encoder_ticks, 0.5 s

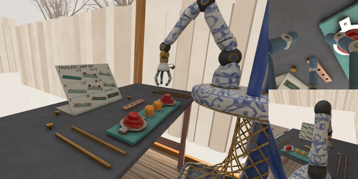R joints -20 24 -17 122 13 37 -125, 438 41 128, -1 2 -100, -49 87 2, 55, tips 0 -39 147, 28 16 147, -30 17 147. Torso joints 585. Base. Camera 55 1001 319, 53 -82 -23, -83 -55 3
1823,2317,1860,3432,2193,2465,624,55,0,-39,147,28,16,147,-30,17,147,585,0,0,2048

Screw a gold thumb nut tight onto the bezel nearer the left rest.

2030,2496,1882,3187,2209,2528,458,38,0,-28,147,23,13,146,-22,13,146,585,0,0,2048
